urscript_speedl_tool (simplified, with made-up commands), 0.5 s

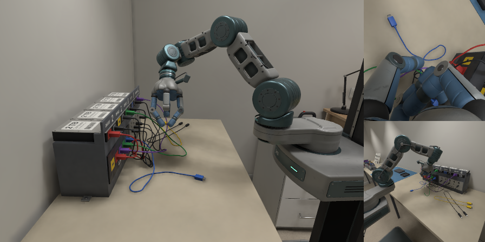R -46 262 741, 2 81 -58, -100 1 -2, 8, tips 0 -14 158, -23 0 95, 0 14 158, 16 0 125. Base. Camera 434, 1 33 95, 100 -3 0

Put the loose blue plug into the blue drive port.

speedl(in_tool([0.004, -0.031, 0.048, 0.40, -0.07, -0.60]), a=5)
rq_move(241)
set_thumb([0.000, 0.000, 0.000])
set_index([0.000, 0.000, 0.000])
set_middle([0.000, 0.000, 0.000])
set_ring([0.000, 0.000, 0.000])
set_base([0.000, 0.000, 0.000])
